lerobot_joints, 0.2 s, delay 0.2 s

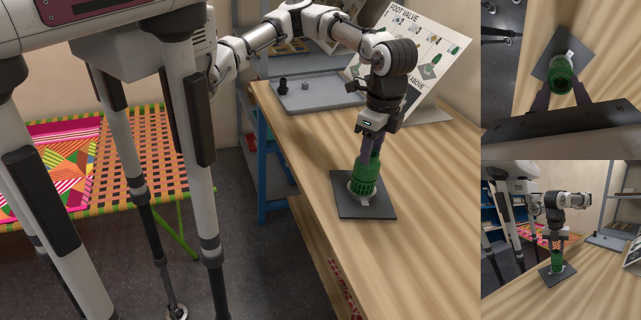R joints -2 98 83 121 -101 -92 -28, 451 -353 132, -1 0 -100, 100 -1 -1, 40. Torso joints 620. Base. Camera -198 -593 621, 55 56 -62, 69 -72 -4
{"j1.pos": -2.2, "j2.pos": 98.4, "j3.pos": 82.7, "j4.pos": 120.6, "j5.pos": -101.2, "j6.pos": -91.8, "j7.pos": -28.5, "grip.pos": 36, "t1.pos": 619.7, "forward.pos": 0.0, "left.pos": 0.0, "turn_left.pos": 0.0}

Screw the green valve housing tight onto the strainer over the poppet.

{"j1.pos": -2.0, "j2.pos": 94.4, "j3.pos": 80.6, "j4.pos": 120.8, "j5.pos": -98.8, "j6.pos": -95.3, "j7.pos": 23.0, "grip.pos": 0, "t1.pos": 620.2, "forward.pos": -0.1, "left.pos": -0.1, "turn_left.pos": 0.0}
